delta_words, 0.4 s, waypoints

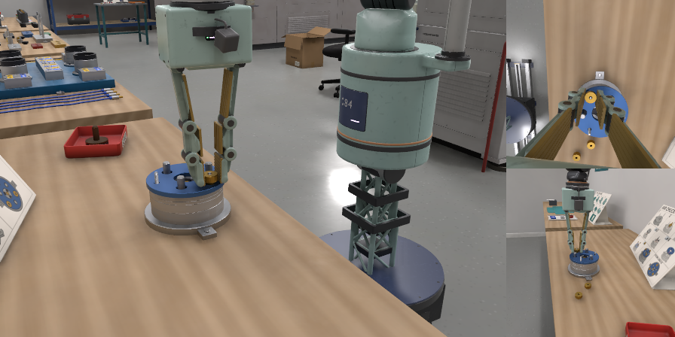R -70 285 719, 0 100 0, -93 0 -36, 24. Camera 1231, 0 37 93, 100 1 0

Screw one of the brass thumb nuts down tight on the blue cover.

R up 1 cw 37 close 9
